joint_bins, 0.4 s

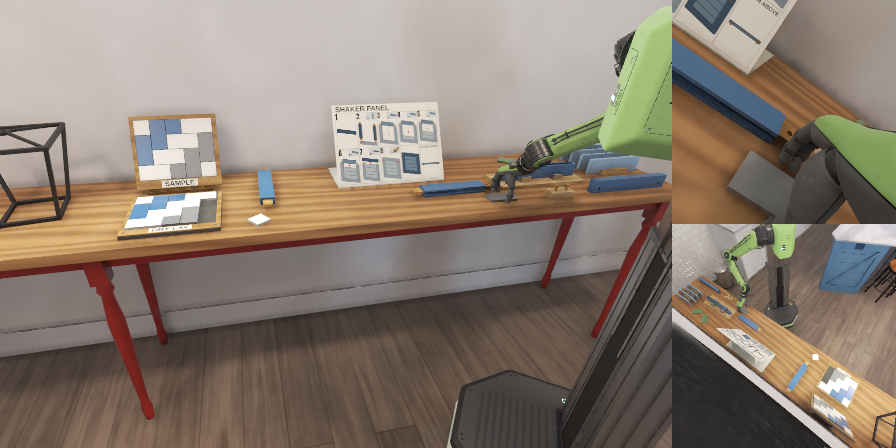R joints -41 55 107 -56 96, 270 -486 19, 1 -2 -100, 56 -83 3, 64, tips 15 7 125, 24 86 125, 6 86 126, -10 40 66. Torso joints 796. Base. Camera 306 915 628, 34 -79 -51, -91 -41 2

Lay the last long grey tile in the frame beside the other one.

129 126 126 129 126 154 128 131 128 128 124 128 128 125 128 128 128 128 128 128 128 128
